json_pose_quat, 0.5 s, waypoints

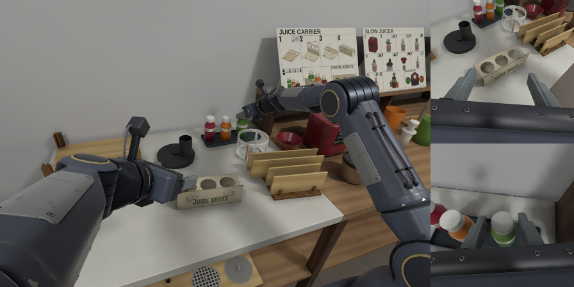R 782 -362 111, 78 3 -63, 3 -100 0, 50. L 449 105 233, 46 -70 -55, -84 -55 0, 80. Base. Camera 91 246 569, 69 -46 -56, -53 -84 5
{"right": {"position": [0.782, -0.362, 0.111], "rotation": [0.007, -0.902, -0.014, -0.431], "gripper": 0.050}, "left": {"position": [0.449, 0.105, 0.233], "rotation": [0.227, 0.773, -0.420, 0.419], "gripper": 0.080}, "base": [0.000, 0.000, 0.000]}

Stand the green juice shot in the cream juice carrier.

{"right": {"position": [0.782, -0.361, 0.110], "gripper": 0.010}}
